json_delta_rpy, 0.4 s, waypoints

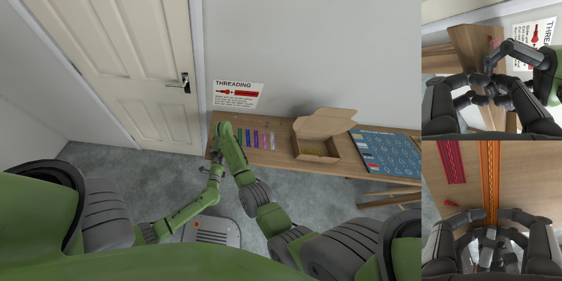R 500 8 -3, 4 0 -100, -9 -100 0, 14, tips 18 -15 130, 18 15 130, -18 14 130, -18 -14 130. L 482 9 12, 96 -7 -26, 24 -18 95, 0, tips 0 0 147, 18 -11 108, -18 -11 109, -18 12 109. Base. Camera 100 10 750, 55 7 -83, 13 -99 0

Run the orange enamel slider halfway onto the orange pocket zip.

{"right": {"position": {"x": -1.1, "y": -0.5, "z": 0.0}, "rotation": {"roll": -0.1, "pitch": 0.1, "yaw": 0.0}, "grip": 0.12, "thumb": {"thumb_x": 0.0, "thumb_y": -0.5, "thumb_z": 0.6}, "index": {"index_x": 0.0, "index_y": 0.8, "index_z": 0.8}, "middle": {"middle_x": 0.0, "middle_y": 3.1, "middle_z": 2.8}, "ring": {"ring_x": 0.0, "ring_y": -3.5, "ring_z": 2.9}}, "left": {"position": {"x": 1.4, "y": -0.2, "z": 6.9}, "rotation": {"roll": 0.0, "pitch": 0.1, "yaw": 0.0}, "thumb": {"thumb_x": 0.0, "thumb_y": 0.2, "thumb_z": -0.9}, "index": {"index_x": 0.0, "index_y": 0.1, "index_z": -0.1}, "middle": {"middle_x": 0.0, "middle_y": 0.0, "middle_z": 0.3}, "ring": {"ring_x": 0.0, "ring_y": 0.0, "ring_z": 0.2}}, "base": {"forward": 0.1, "left": 0.0, "turn_left": 0.0}}
